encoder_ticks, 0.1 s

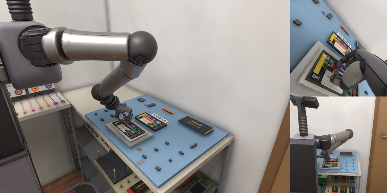R joints 96 46 30 140 11 76 -46, 329 -140 49, 0 1 -100, 98 -21 0, 2, tips 14 28 90, 15 49 92, 5 37 56, -8 35 50. Torso joints 794. Base. Camera -28 -756 486, 56 72 -40, 78 -62 -2
3142,2577,2388,3635,2173,2912,1519,2,14,28,90,15,49,92,5,37,56,-8,35,50,794,0,0,2048

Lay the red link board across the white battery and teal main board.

3291,2734,2164,3647,1980,2722,1411,0,14,31,89,15,46,91,5,37,56,-8,35,50,794,0,0,2048
